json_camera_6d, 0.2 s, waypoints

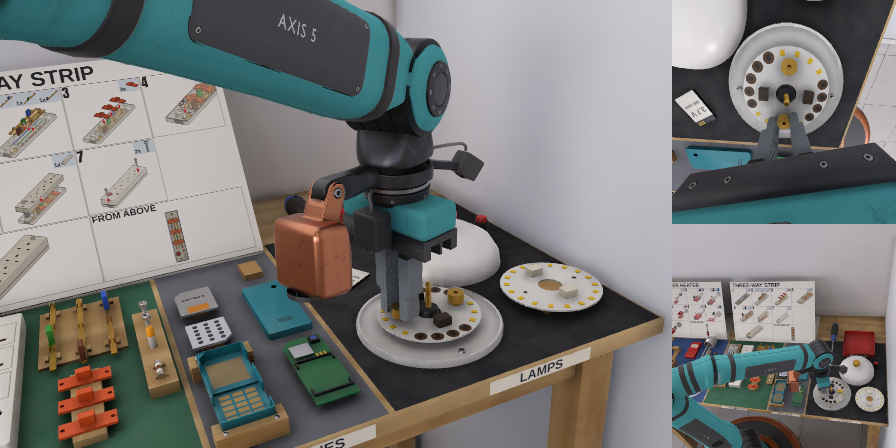R 66 82 641, 6 92 39, 65 26 -71, 16. Camera 369, -7 -92 -39
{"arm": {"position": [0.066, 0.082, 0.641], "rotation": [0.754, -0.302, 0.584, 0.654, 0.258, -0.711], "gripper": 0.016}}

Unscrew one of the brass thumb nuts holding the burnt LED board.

{"arm": {"position": [0.066, 0.082, 0.641], "rotation": [0.710, -0.317, 0.629, 0.701, 0.238, -0.672], "gripper": 0.000}}
